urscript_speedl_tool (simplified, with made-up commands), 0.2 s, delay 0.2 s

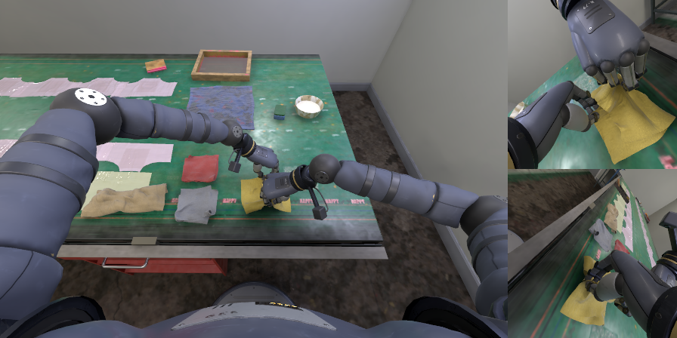R 59 597 291, -3 99 12, -100 -3 -1, 0, tips 15 40 123, 23 53 125, 5 50 125, -10 43 56, -22 42 51. L 40 607 389, 2 100 -4, -100 2 2, 0, tips 16 -41 123, 24 -56 125, 5 -55 125, -10 -43 56, -22 -42 51. Base. Head 0 55. Camera 1500, 0 82 57, 100 0 0

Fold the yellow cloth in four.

right: speedl(in_tool([-0.001, 0.000, -0.002, 0.00, 0.00, 0.00]), a=5)
right: rq_move(255)
right: set_thumb([0.000, 0.000, 0.000])
right: set_index([0.000, 0.000, 0.000])
right: set_middle([0.000, 0.000, 0.000])
right: set_ring([0.000, 0.000, 0.000])
right: set_little([0.000, 0.000, 0.000])
left: speedl(in_tool([0.000, 0.001, -0.004, 0.00, 0.00, 0.00]), a=5)
left: rq_move(255)
left: set_thumb([0.000, 0.000, 0.000])
left: set_index([0.000, 0.000, 0.000])
left: set_middle([0.000, 0.000, 0.000])
left: set_ring([0.000, 0.000, 0.000])
left: set_little([0.000, 0.000, 0.000])
set_base([0.000, 0.000, 0.00])
set_head([0.00, 0.00])
